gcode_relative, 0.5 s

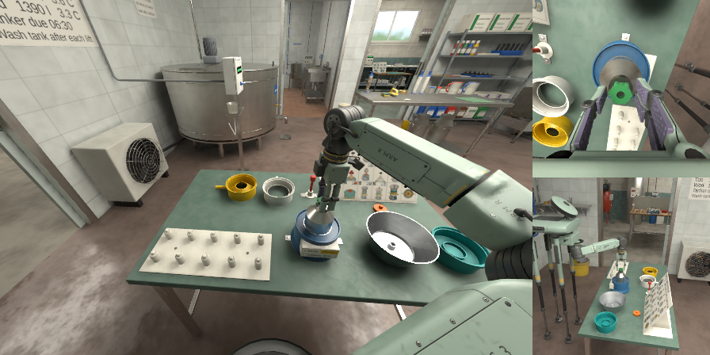R 668 -150 206, 0 0 -100, -99 -14 0, 46. Base. Camera 243 6 588, 81 5 -58, 6 -100 0

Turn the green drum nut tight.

G91 G1 X-0.4 Y-0.3 Z0.4 A0.0 B-0.1 C57.0 S45.7
